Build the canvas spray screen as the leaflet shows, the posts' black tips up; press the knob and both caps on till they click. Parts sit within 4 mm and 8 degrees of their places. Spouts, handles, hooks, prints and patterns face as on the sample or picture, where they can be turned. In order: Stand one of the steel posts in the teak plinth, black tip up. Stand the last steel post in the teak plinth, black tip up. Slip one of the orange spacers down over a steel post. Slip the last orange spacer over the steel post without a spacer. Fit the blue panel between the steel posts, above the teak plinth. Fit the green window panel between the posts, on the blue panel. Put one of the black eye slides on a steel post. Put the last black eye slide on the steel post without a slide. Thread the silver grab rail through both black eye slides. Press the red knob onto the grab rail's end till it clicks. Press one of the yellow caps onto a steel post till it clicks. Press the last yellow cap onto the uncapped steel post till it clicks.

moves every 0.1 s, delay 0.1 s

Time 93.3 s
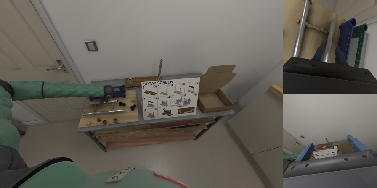C549 R649500330472531591596512525110e687599239 L413684390447581525490466593037e339586325 E508548

L492521506
L491524507500499500500
L491522507
L494516505500500500500
L496509502
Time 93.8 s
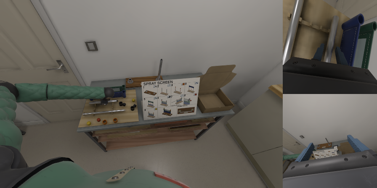C549 R649500330472531591596512525110e687599239 L409695394447581524489466593037e341591325 E508548

hold
hold
L500498499500500500463
hold
hold
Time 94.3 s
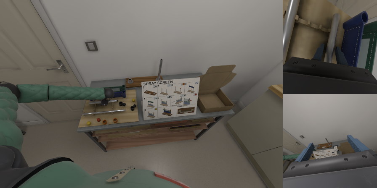C549 R649500330472531591596512525110e687599239 L409697394447581524490466593028e342591326 E508548

hold
hold
hold
L499493499e502496504
L499486499500500499500
L500475501502499496500
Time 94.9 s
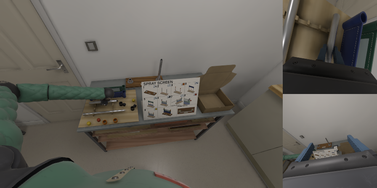C549 R649500330472531591596512525110e687599239 L409695394447581524490466593022e342591326 E508548

L502468502504497492500
L507462506506495488500
L511463509508494485500
L514466513509493483500
L516467516509493482500e493489494
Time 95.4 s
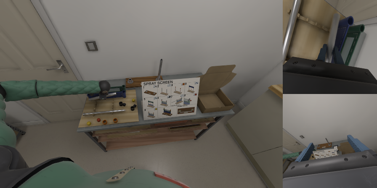C549 R649500330472531591596512525110e687599239 L413679397461587528477461589022e335584321 E508548

L519469519508494482500
L520469521509494482500
L521471522509493482500
L521472522509493483500
L522474524509493483500
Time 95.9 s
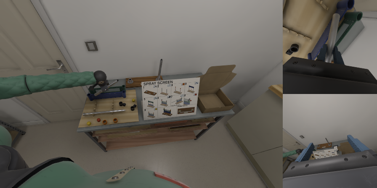C549 R649500330472531591596512525110e687599239 L423664408485591538453459578022e331580317 E508548

L523476526509494483500
L524479528509494482500
L524481529509494482500e508503510
L523483530509493482500
L523484530509493483500
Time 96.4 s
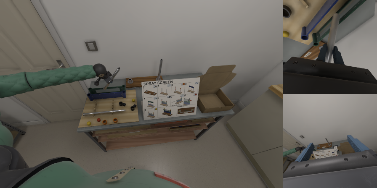C549 R649500330472531591596512525110e687599239 L436654422507586551433466566022e333580318 E508548

L523486531509493483500
L524488533510493482500
L523492533510494482500
L522497532509494483500
L521502532509493483500
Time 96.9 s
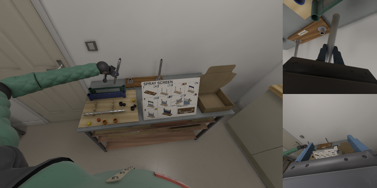C549 R649500330472531591596512525110e687599239 L448648439525572565418480553022e337587322 E508548

L521507532509493482500e522531512
L517514530509493483500e523536509
L514517527509494485500e523538506
L509517520506496489500
L506513513
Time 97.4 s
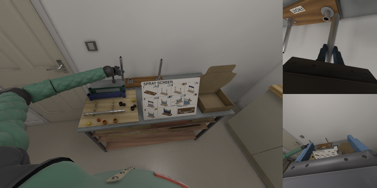C549 R649500330472531591596512525110e687599239 L457654454534553578409498541022e346602326 E508548

L502507506501499498500
L500503501501499500500
hold
hold
L505500503
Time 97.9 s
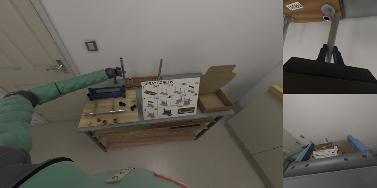C549 R649500329472531591596512525110e687599239 L459657457535551579408500540022e350607326 E508548

L513501509
L523503515
L527504519
L524504517
L517503512
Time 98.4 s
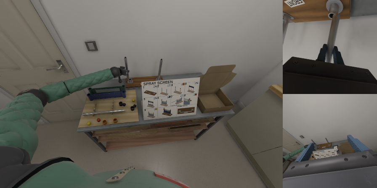C549 R649500330472531591596512525110e687599238 L469660465535551579408500540022e360611334 E508548

L508503505
L502504500
L498505498
L498505499
L499503499
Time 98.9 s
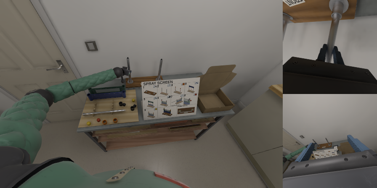C549 R648500329472531591596512525110e687599238 L472662466535551579408500540022e363613335 E508548

hold
hold
hold
hold
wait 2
L499498498
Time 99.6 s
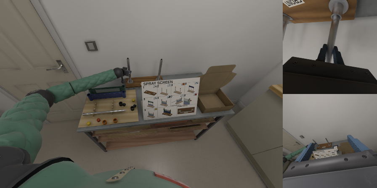C549 R649500329472531591596512525110e687599238 L472663466534550579408500540022e363614334 E508548

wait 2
L498506498500501500500
L498514498501501500500e508507502
L499519498e510509502
L499516498500500500524
L499509499
hold
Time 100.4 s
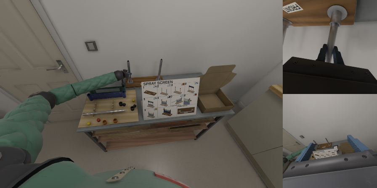C549 R649500329472531591596512525110e687599238 L472670466535550579409499541022e365617334 E508548

hold
hold
hold
hold
hold
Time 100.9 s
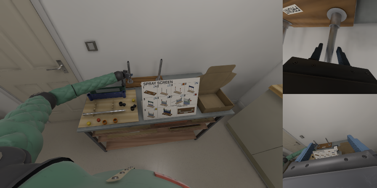C549 R649500329472531591596512525110e687599239 L471671466535550579409499541046e365617334 E508548

L499499499
hold
L499499499
hold
hold
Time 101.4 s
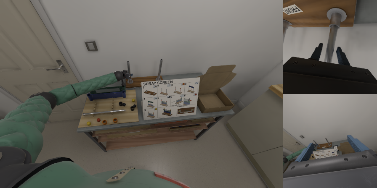C549 R649500329472531591596512525110e687599239 L471671466535550579409500541046e365618334 E508548

L499499499
hold
hold
hold
hold
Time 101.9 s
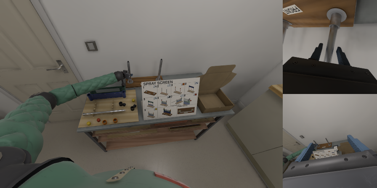C549 R649500330472531591596512525110e687599239 L472671466535550579409500541046e365618334 E508548

L497496494
L495492488
L490486480
L488483474500501501500
L486484469500505507500
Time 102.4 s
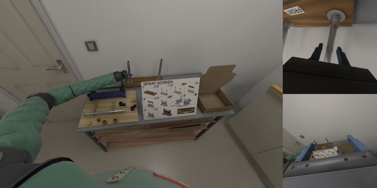C549 R649500329472531591596512525110e687599238 L470669462535550579409500541046e361617331 E508548

L488488467499509513503
L488492467498511516500e481464503
L490496466497511517500
L490499465498511518500
L490502463498512518500
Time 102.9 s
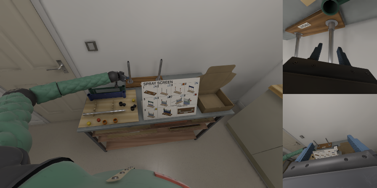C549 R649501330472531591596512525110e687599239 L464664444534560572419480555049e347601327 E508548

L490503464498512517500
L490503464497511517500
L491504464497511517500e493481501
L490506464498512517500e494482501
L490506464498512517500
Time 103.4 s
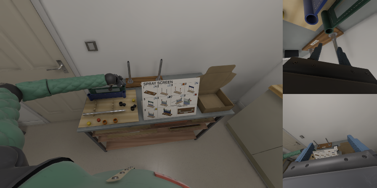C549 R649500330472531591596512525110e687599239 L460666428528571565438462569049e342592325 E508548

L489507465498511517500
L490506465498511517500
L490506464498511517500
L490506464497511517500
L490505464497511517500
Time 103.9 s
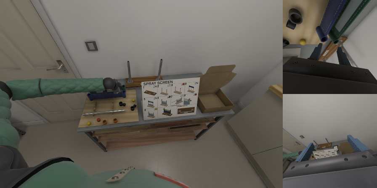C549 R649500330472531591596512525110e687599239 L455669410518580558468449580049e338586323 E508548

L490504464498512518500e500492503
L489503465498512517500e500491503
L489503465498511517500
L488502465498511517500
L488502465498511517500
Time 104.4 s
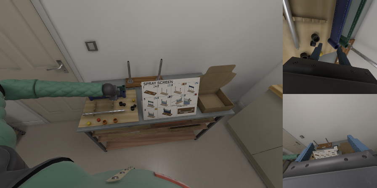C549 R649500330472531591596512525110e687599239 L449672390502585553504447585049e336582322 E508548

L488503465498511517500
L488503465498511517500
L488503466498511517500e504499505
L488502466498511517500e504498506
L488503466498511517500e506500507
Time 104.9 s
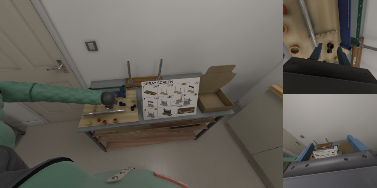C549 R649500330472531591596512525110e687599239 L443673374487585551536456582049e335581322 E508548

L487504465498511517500
L487503466498511517500
L486504466498511518500
L487505467498511518500
L487507466498511518500
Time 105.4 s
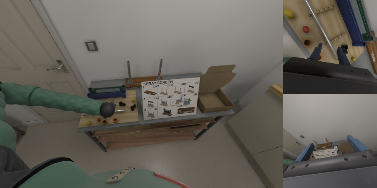C549 R649500330472531591596512525110e687599239 L438675358473581552560471575049e336582323 E508548

L487509468498511517500e510507510
L486513473498511516500
L486516479498510516500
L489517488498507511500
L492515496499504506500
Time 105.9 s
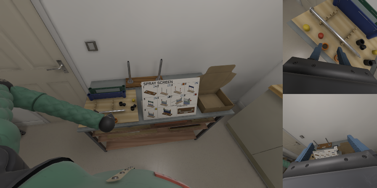C549 R649500330472531591596512525110e687599239 L431682343460572557580497560049e341588327 E508548

L496508500500501502500
L498503499
hold
hold
L497506502
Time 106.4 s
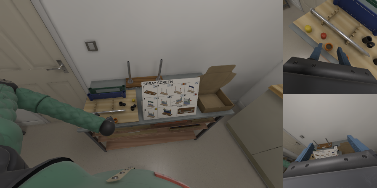C549 R649500330472531591596512525110e687599239 L430685343458571557581500559049e342589327 E508548

L495514505
L493523507
L492526508e507507504
L493524507
L495517506
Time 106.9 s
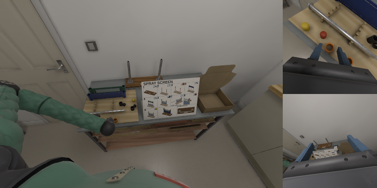C549 R649500330472531591596512525110e687599239 L427695346458571557581500559049e343591328 E508548

L497510502
L498503500
hold
L499499499500500500460
L499499499500500500460
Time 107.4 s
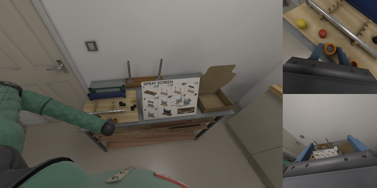C549 R649500330472531591596512525110e687599239 L426699347458571557581500559049e343592327 E508548

L499499499500500500460
L499499500500500500460
hold
hold
hold
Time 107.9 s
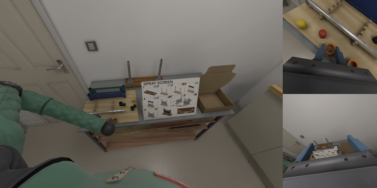C549 R649500330472531591596512525110e687599239 L426699348458571557581500559033e343592328 E508548

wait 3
L499493499
L500486500500501500500
L506473507500504500500
L513462515500507500500e498478506
L520456525500510500500e502475510
L526458531500511500500e506475515
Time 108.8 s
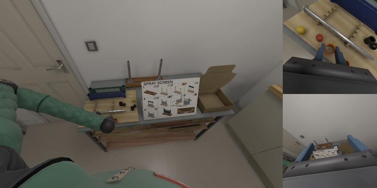C549 R649500330472531591596512525110e687599239 L429689350461571559584500555033e342587328 E508548

L529463534500511500500e509478517
L531462536501512500500e511477518
L530466535501512500500e513478518
L531465537500512499500
L532466537500512499500
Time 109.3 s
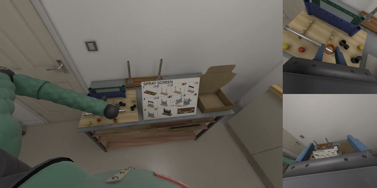C549 R649500330472531591596512525110e687599239 L444670367474571566593500537033e345575335 E508548

L531467536500511500500
L532468537501512500500
L532468538500512500500e518477518
L532468538500512499500e518475517
L533468538500512499500
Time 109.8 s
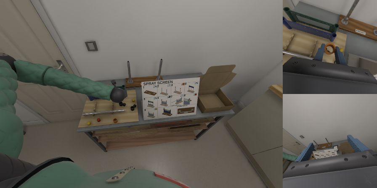C549 R649500330472531591596512525110e687599239 L461654387488571570599501517033e352564342 E508548

L533469538500512499500
L533471537500511500500
L534471538501511500500
L535473538501512500500
L535473537500512499500e524482516
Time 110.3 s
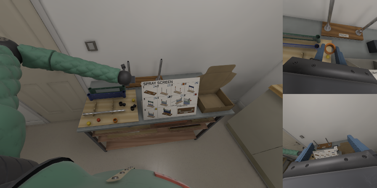C549 R649500330472531591596512525110e687599239 L480637408503571571600500495033e363552351 E508548

L536473537500512499500e528482517
L536474537500512500500e529483517
L536477536501512500500e531486517
L539478538501512499500e534488518
L540484537500511499500
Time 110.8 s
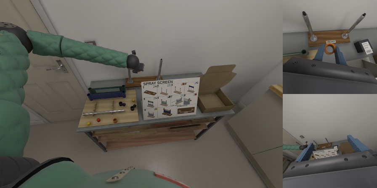C549 R648500330472531591596512525110e687599238 L497626426517571568597500476033e373544357 E508548

L541486538500512500500
L541488537500512500500
L542490537501512500500
L542493537501511499500
L542496537500511499500
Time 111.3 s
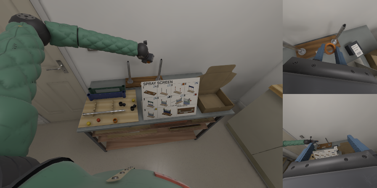C549 R648500329472531591596512525110e687599238 L521620447532571563589500455033e395539366 E508548

L541500536500511500500
L539507533500511500500
L534515528501511500500
L520519518501507500500e536517509
L507518507500504500500
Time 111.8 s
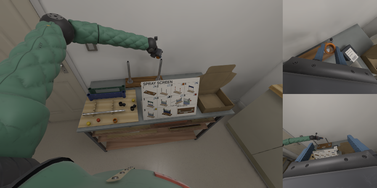C549 R648500329472531591596512525110e686599238 L540622464542571556580500440033e412542371 E508548

L499512500500501499500
hold
hold
hold
hold
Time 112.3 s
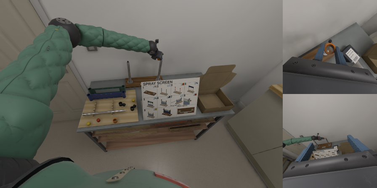C549 R648500329472531591596512525110e686599238 L542628466545570555578500437033e415545372 E508548

hold
L504501505
L509503512
L514504516500500501500
L514506518
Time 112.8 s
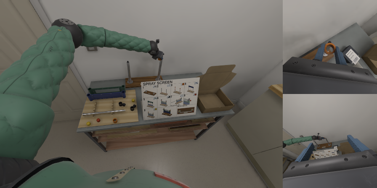C549 R648500329472531591596512525110e686599238 L545629468545571555578500437033e419546373 E508548

L510510511
L503515504
L498519499
L497523499e515520502
L497532499e517524501
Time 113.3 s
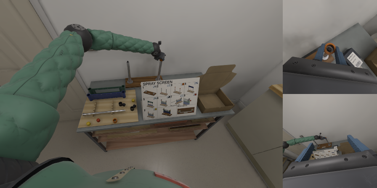C549 R647501329472531591596512525110e686599238 L548637474544571555578500437033e427553374 E508548

L499538498e519528501
L499545497
L500543498
L499543498
L498542498
